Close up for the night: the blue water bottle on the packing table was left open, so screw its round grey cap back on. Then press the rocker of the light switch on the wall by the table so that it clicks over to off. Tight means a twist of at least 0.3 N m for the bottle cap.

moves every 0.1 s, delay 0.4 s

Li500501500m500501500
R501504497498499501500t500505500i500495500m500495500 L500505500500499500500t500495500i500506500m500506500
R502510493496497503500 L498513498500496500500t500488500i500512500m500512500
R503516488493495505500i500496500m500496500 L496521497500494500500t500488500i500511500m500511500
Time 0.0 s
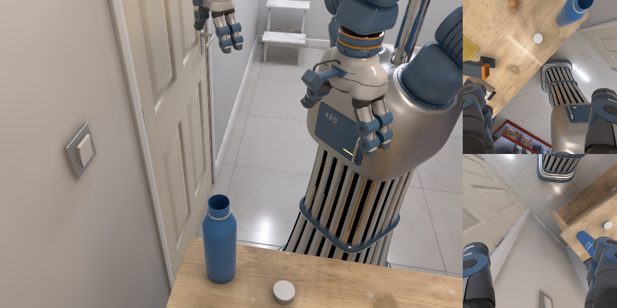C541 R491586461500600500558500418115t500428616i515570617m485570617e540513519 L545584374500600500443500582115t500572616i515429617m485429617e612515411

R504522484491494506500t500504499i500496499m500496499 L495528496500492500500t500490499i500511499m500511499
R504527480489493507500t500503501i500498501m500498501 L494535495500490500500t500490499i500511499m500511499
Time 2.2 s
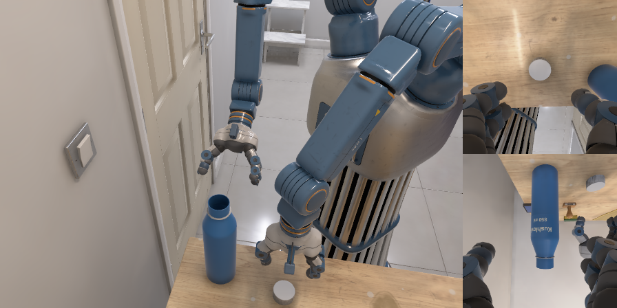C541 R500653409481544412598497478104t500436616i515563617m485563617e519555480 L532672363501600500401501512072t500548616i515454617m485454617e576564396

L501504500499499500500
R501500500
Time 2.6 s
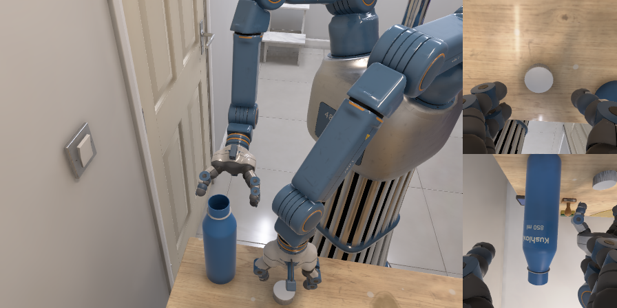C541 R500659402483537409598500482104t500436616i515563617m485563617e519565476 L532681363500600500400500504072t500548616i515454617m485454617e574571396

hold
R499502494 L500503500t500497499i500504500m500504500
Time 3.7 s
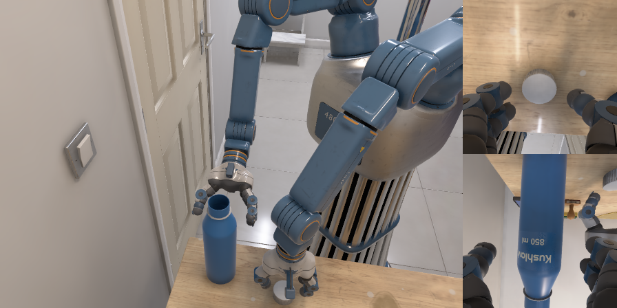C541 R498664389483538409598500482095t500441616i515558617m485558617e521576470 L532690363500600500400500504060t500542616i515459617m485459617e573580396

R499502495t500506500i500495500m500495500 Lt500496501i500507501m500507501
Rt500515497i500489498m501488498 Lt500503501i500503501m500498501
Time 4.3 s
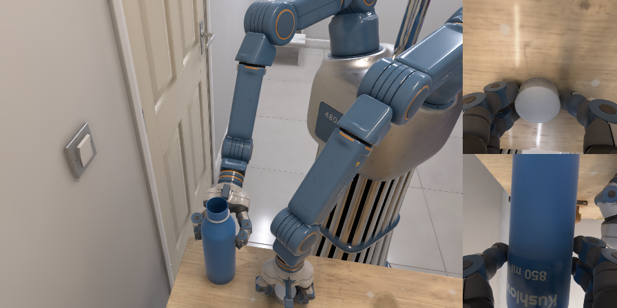C541 R496668380483537409598500482067t500455616i515544617m484545618e524582467 L532696362500600500400500504044t500534615i515468617m485467617e573585396

L500500500t500476488i500519492m500520492
Lt500479489i500518492
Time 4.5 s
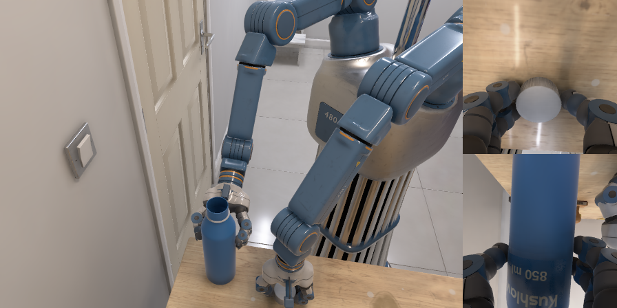C541 R496668380483537409598500482065t500456616i515544617m484545617e524583467 L532696362500600500400500504045t500535616i515469618m485466617e573585396

Lt500479490i500519492m501520492
hold
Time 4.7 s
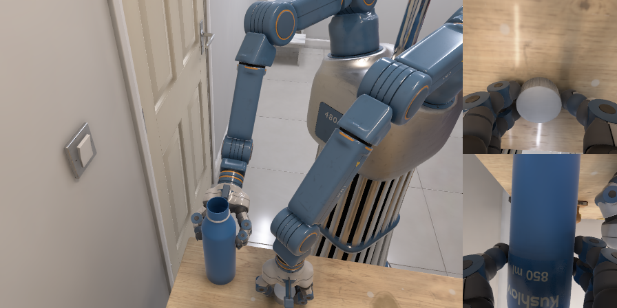C541 R496668380483537409598500482065t500457615i515544617m484545617e524583467 L532696362500600500400500504040t500532615i515470617m485469617e573585396

hold
L500490500
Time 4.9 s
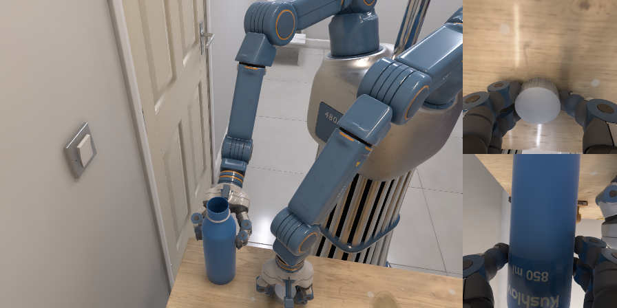C541 R496668380483537409598500482065t500457615i515544617m484545617e524583467 L532696362500600499400500504038t500530614i515470617m484469617e573585396

L500478500
L499468501
R501500500 L499462501e506466498
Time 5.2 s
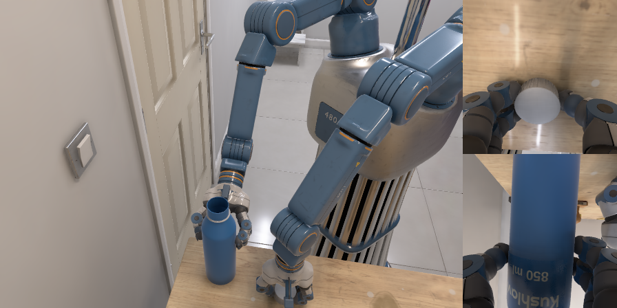C541 R496668380483537409598500482065t500457615i515544617m484545617e524583467 L532696362500600500400500504038t500530614i516470617m484469617e573585396

R501497500 L498455501e507462500
R503493500 L499451501
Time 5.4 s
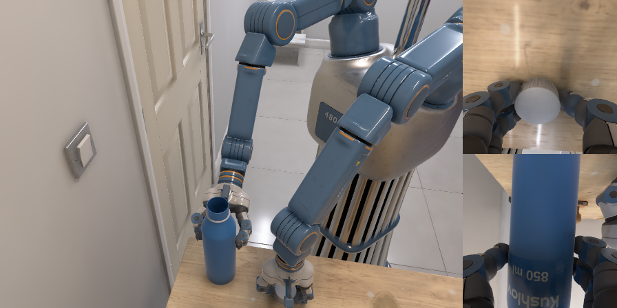C541 R496668380483537409598500482065t500457615i515544617m484545617e524582467 L532693362500600499400500504038t500530614i516470617m484469617e573581396

R508492498 L497449502501500500500
R513494497 L496449502i499519492m502520492
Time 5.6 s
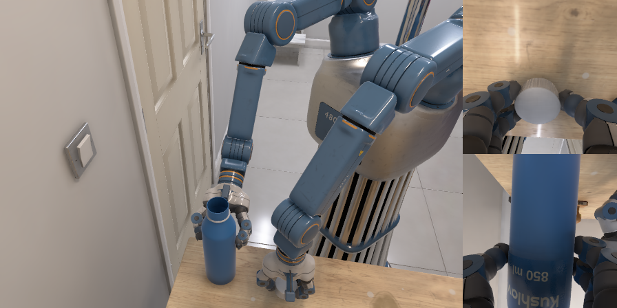C541 R496668380483537409598500482065t500457615i515544617m484545617e524582467 L532686363500600499400500504038t500530614i516470617m484469617e574573396

R512500497 L496449502
R508506498 L496449503
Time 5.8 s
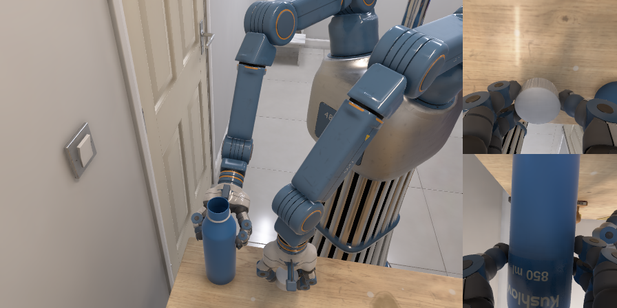C541 R496667380483538409598500482065t500457615i515544617m485545617e524581467 L531675363500600499400500504038t500530614i516470617m484469617e576564397

R504508500 L493450504
R501505501 L488452507
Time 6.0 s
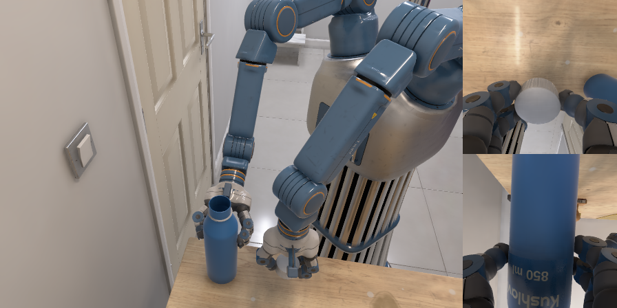C541 R498666379483538409598500482065t500457615i515544617m485545617e525579466 L530664363500600500400500504038t500530614i516470617m484469617e577556398

R500502501 L481456512
L474462516
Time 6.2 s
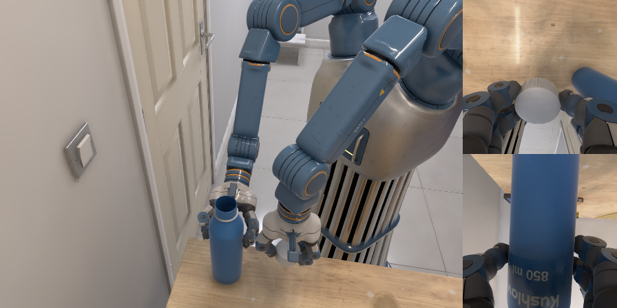C541 R501667378483538409598500482065t500457615i515544617m485545617e526580465 L530652363500600500400500504038t500531615i515470617m484469617e579549401

L466473520
R500502500 L461483523i498519491m503520491
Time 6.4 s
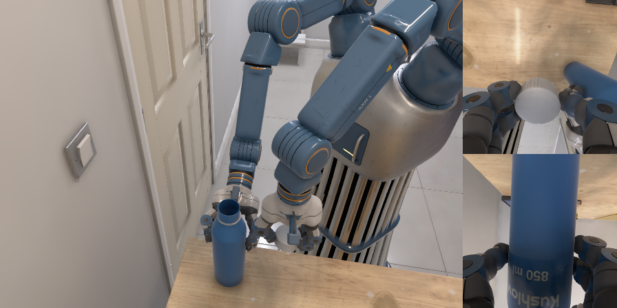C541 R501668378483537409598500482065t500457615i515544617m484545617e526581465 L528641364500600500400500504038t500531615i515470617m484469617e580543403

L464492522
L469498519
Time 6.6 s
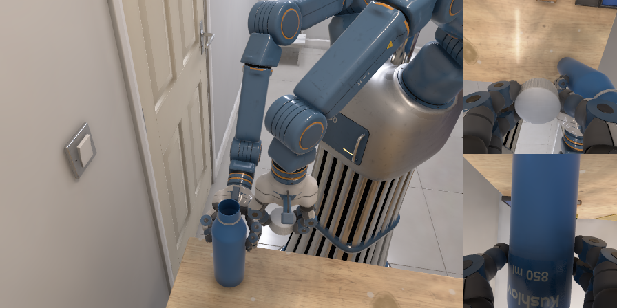C541 R501668378483537409598500482065t500457615i515544617m484545617e526581465 L523632368500600500400500504038t500531615i515471617m484469617e579541407

L477502514
Ri501477494m502476494 L484502510
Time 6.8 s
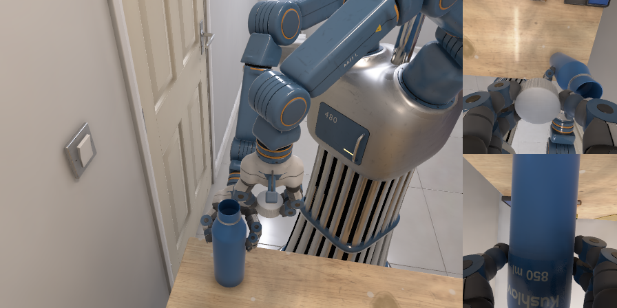C541 R501668378483537409598500482065t500457615i515544617m484545617e526581465 L515626372500600500400500504038t500531615i515471617m484469617e575544410

L491501505
hold
